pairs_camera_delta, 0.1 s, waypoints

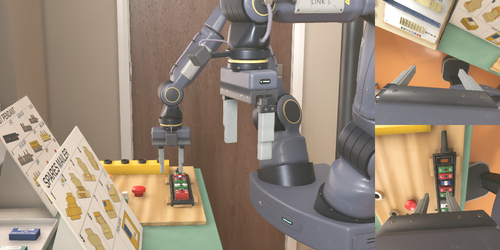R -47 127 1594, 1 98 20, 100 -2 7, 43. L 96 29 876, 1 98 20, -36 -19 92, 110. Base. Camera 523, 0 -98 -20

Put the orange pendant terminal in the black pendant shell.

R: position x=-37 y=+9 z=-40 rotation rx=+0.0 ry=+0.3 rz=+0.2 grip=+7 | L: position x=+1 y=+0 z=+0 | base forward=+0 left=+0 turn_left=+0.0
